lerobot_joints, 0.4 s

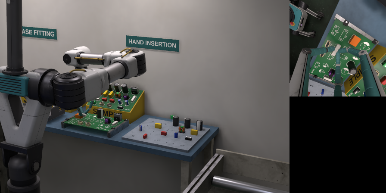R joints 100 11 -94 98 94 -86 87, 552 101 875, -1 0 -100, 100 0 -1, 4, tips 0 -15 198, 3 4 198, -5 4 198. Torso joints 278. Base. Camera -1131 -1103 1604, 85 43 -30, 46 -89 0
{"j1.pos": 99.8, "j2.pos": 11.3, "j3.pos": -94.2, "j4.pos": 98.5, "j5.pos": 93.8, "j6.pos": -86.1, "j7.pos": 86.9, "grip.pos": 2, "thumb_x.pos": 0.0, "thumb_y.pos": -14.8, "thumb_z.pos": 198.5, "index_x.pos": 2.9, "index_y.pos": 3.8, "index_z.pos": 197.7, "middle_x.pos": -4.6, "middle_y.pos": 3.7, "middle_z.pos": 197.7, "t1.pos": 277.5, "forward.pos": 0.0, "left.pos": 0.0, "turn_left.pos": 0.0}

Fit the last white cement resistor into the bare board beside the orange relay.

{"j1.pos": 98.0, "j2.pos": 5.2, "j3.pos": -95.2, "j4.pos": 93.2, "j5.pos": 92.0, "j6.pos": -84.5, "j7.pos": 87.8, "grip.pos": 17, "thumb_x.pos": 0.0, "thumb_y.pos": 13.9, "thumb_z.pos": 186.5, "index_x.pos": -17.1, "index_y.pos": -20.1, "index_z.pos": 183.7, "middle_x.pos": 14.4, "middle_y.pos": -18.3, "middle_z.pos": 185.7, "t1.pos": 277.8, "forward.pos": 0.0, "left.pos": 0.1, "turn_left.pos": 0.0}
